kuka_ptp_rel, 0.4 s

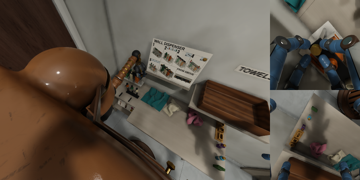R joints 83 74 -70 127 88 -115 -49, 487 -455 468, 0 0 -100, 0 100 0, 195, tips 0 -110 179, 109 0 179, 0 109 179, -109 0 179. L joints 66 38 -51 89 40 -101 7, 683 545 200, 21 -12 -97, -96 -24 -17, 34, tips 0 27 179, 27 0 179, 0 -26 178, -26 -1 179. Torso joints 510. Base. Head 45 53. Camera 88 52 946, 42 42 -80, 71 -70 0

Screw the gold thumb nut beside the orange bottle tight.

L: PTP_REL {A1 -1.22, A2 -0.74, A3 1.49, A4 -0.01, A5 -2.12, A6 -0.74, A7 8.12}
L: GRIP(34.5)
L: SET_ring({ring_x -1.4, ring_y 0.4, ring_z 0.3})
